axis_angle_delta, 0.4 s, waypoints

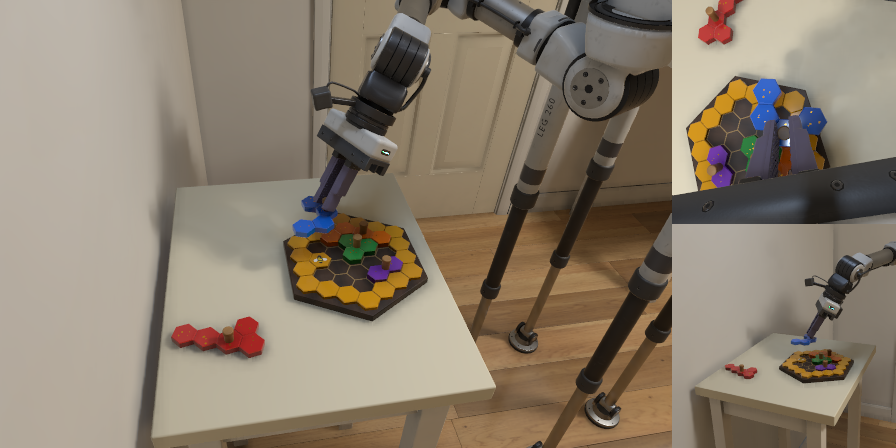R 688 -97 942, 51 5 -86, 11 -99 0, 12. Camera 999 422 1390, -42 -65 -63, -86 51 4

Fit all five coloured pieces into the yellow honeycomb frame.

position: 0.4 3.0 -0.8; rotation: 0.01 -0.01 1.00 17.5; gripper: 0.0
